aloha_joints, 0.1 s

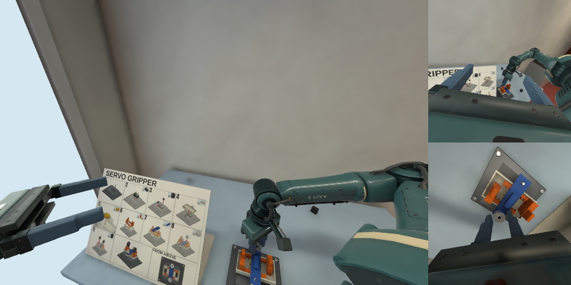R joints 85 81 -103 134 -103 78 -127, 302 -303 886, 0 0 -100, -4 100 0, 32. L joints 37 38 -20 121 -70 57 -26, 400 49 1164, 9 -99 -7, -99 -9 12, 110. Torso joints 397. Base. Camera 111 -44 1362, 81 -44 -39, -48 -88 0
[0.647, 0.662, -0.352, 2.120, -1.225, 0.993, -0.448, 1.00, 1.477, 1.408, -1.790, 2.342, -1.800, 1.363, -2.220, 0.29, 0.397, 0.000, 0.000, 0.000]

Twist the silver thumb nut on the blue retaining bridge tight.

[0.647, 0.662, -0.352, 2.120, -1.225, 0.994, -0.448, 1.00, 1.473, 1.407, -1.786, 2.342, -1.801, 1.364, -2.316, 0.29, 0.397, 0.000, 0.000, 0.000]
